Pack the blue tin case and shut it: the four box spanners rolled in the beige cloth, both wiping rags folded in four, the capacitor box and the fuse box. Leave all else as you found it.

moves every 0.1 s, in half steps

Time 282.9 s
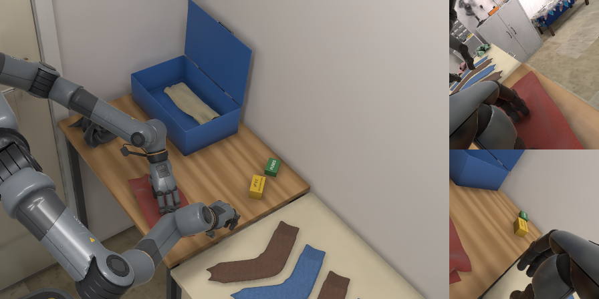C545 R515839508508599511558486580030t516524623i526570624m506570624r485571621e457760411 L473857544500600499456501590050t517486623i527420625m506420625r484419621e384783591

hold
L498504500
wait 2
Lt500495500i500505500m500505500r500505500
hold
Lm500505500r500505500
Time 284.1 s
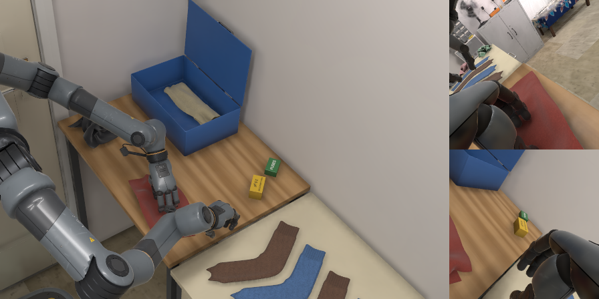C545 R515839508508599511558486580030t516524623i526570624m506570624r485571621e457760411 L473858544501600498456502590036t517482624i526430625m506430625r485431621e384783591

Lm500505500r501506499
Lt500495500i500505500m500505500r501506499
Lt500494500i500505500m500505500r501506500
Lt500494500i500505500m500505500
Lt500494500i500505500m500505500r500505500
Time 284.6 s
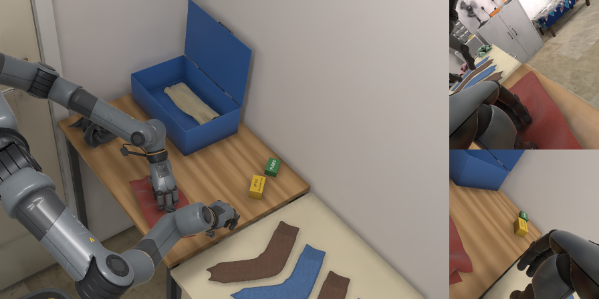C545 R515839508508599511558486580030t516524623i526570624m506570624r485571621e457760411 L473858544501600498456502590023t516477624i525437625m506438625r486440621e384783591

Lt501493500i500505500m500505500r501506500
Lt501493500i500505500m500505500
Lt501493500i500505500m500505500r500505500
Lt500493500i499505500m500505500r501506500
Lt500492500i499506500m500506500r501506500
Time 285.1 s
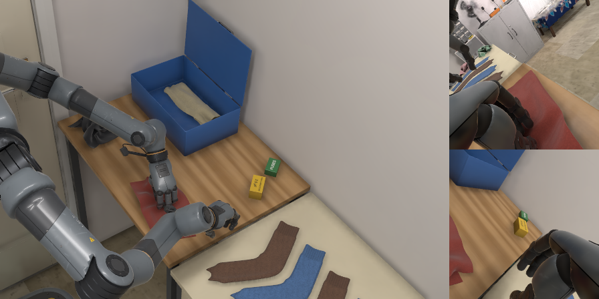C545 R515839508508599511558486580030t516524623i526570624m506570624r485571621e457760411 L474857544501600498456502590010t517471624i524444625m506445625r487448621e384783591

Lt500491499i499507499m500506499
Lt500491499i499508498m500506499
Lm500504500
Lt502486496i499508497m500503499
Lt503475491i499514495m500506497
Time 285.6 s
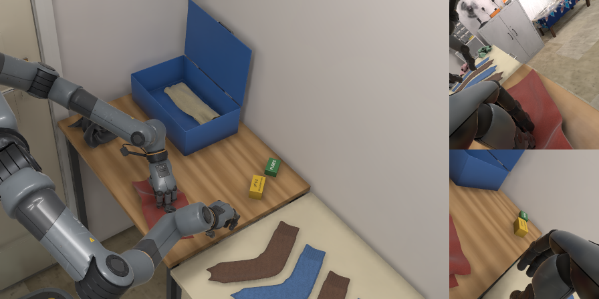C545 R515839508508599511558486580030t516524623i526570624m506570624r485571621e457760411 L474857544501600498456502590000t516466625i524448625m506451625r487452621e384783591

Lt505467486i498519492m500509495
hold
hold
Lt505469486i499516492
Lm500510494
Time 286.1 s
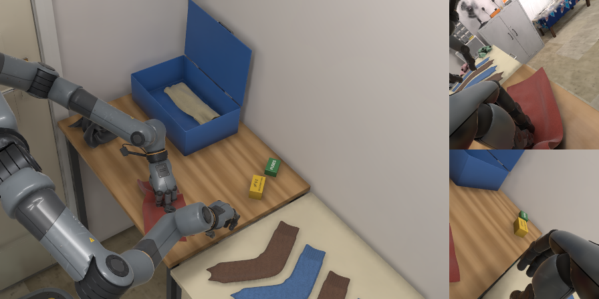C545 R515839508508599511558486580030t516524623i526570624m506570624r485571621e457760411 L474857544501600498456502590000t515462624i524452624m506450625r487452621e384783591

hold
hold
L498502502
L498496502
L500490500
L500484500
